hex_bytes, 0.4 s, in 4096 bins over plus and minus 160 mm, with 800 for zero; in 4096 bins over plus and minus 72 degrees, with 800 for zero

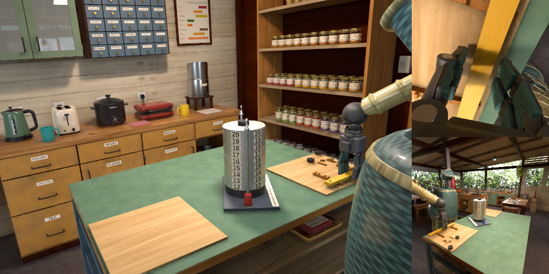R 540 488 1112, 0 100 0, 52 0 -85, 46. Camera 529, -2 27 96, 100 6 0

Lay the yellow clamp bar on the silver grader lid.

8037FC8068008007FFDD7
